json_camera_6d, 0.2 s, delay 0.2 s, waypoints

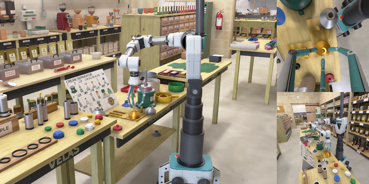R -24 89 2038, 1 95 30, 32 28 -91, 45, tips 0 -29 200, 25 15 199, -25 15 200. Base. Camera 773, 0 -96 -29
{"arm": {"position": [-0.024, 0.089, 2.038], "rotation": [0.948, -0.101, 0.302, 0.318, 0.279, -0.906], "gripper": 0.045, "thumb": [0.000, -0.029, 0.200], "index": [0.025, 0.015, 0.199], "middle": [-0.025, 0.015, 0.200]}, "base": [0.000, 0.000, 0.000]}

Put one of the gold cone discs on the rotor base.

{"arm": {"position": [-0.024, 0.101, 2.040], "rotation": [0.946, -0.099, 0.308, 0.323, 0.276, -0.905], "gripper": 0.046, "thumb": [0.000, -0.028, 0.199], "index": [0.025, 0.014, 0.199], "middle": [-0.025, 0.015, 0.199]}, "base": [0.000, -0.001, 0.000]}
